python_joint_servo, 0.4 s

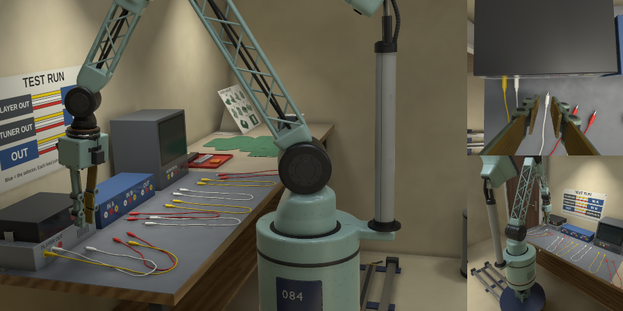R joints 75 24 125 -4 25 29, 176 -608 907, 0 -11 -99, -98 18 -2, 26. Torso joints 16. Base. Camera 1545 311 1434, -92 -31 -23, -31 95 -5
arm.servo_j([1.317, 0.416, 2.175, -0.077, 0.443, 0.508])
arm.gripper.move(0.026)
torso.move(0.016)
base.move(0.000, 0.000, 0.000)

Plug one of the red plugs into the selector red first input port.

arm.servo_j([1.448, 0.364, 2.274, -0.134, 0.417, 0.662])
base.move(0.000, 0.000, -0.001)
